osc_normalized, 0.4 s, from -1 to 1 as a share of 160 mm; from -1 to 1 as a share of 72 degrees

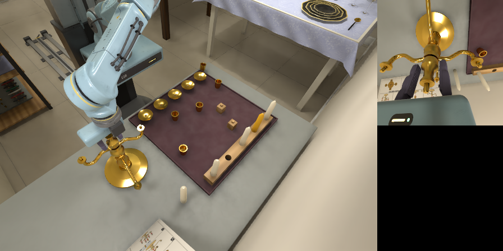R 588 -303 188, 0 1 -100, 1 100 1, 41. Camera 942 -390 684, -39 42 -82, 72 70 2

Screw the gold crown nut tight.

[-0.071, -0.032, 0.000, -0.003, -0.002, 0.565, -0.13]
